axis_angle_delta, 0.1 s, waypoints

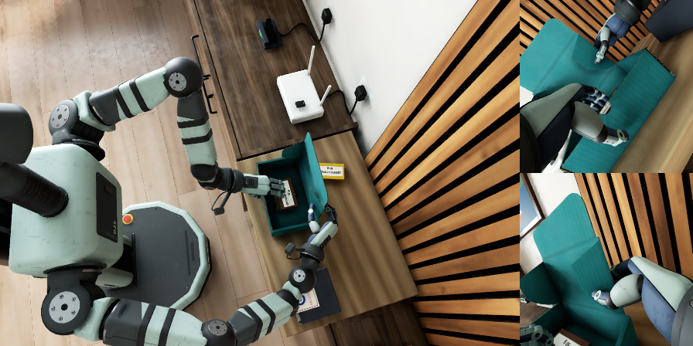R 649 -34 125, -5 97 -25, 96 12 26, 10, tips 13 25 104, 18 47 105, 4 48 105, -10 55 102. L 527 35 50, 42 -7 -91, -89 17 -42, 62, tips 12 -2 104, 18 -76 105, 3 -77 105, -10 -77 103. Base. Camera 450 -268 1135, 5 33 -94, 99 -15 0

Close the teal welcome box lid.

right position: 0.0 0.0 0.0; gripper: 0.8; thumb: 0.0 0.1 0.0; index: 0.0 0.0 0.0; middle: 0.0 0.0 0.0; ring: 0.0 0.0 0.0
left position: 0.0 0.0 -1.5; rotation: -0.24 -0.94 0.22 0.6; gripper: 6.2; thumb: 0.0 0.0 0.0; index: 0.0 0.1 0.0; middle: 0.0 0.0 0.0; ring: 0.0 0.0 0.0
base: 0.0 -0.1 0.0
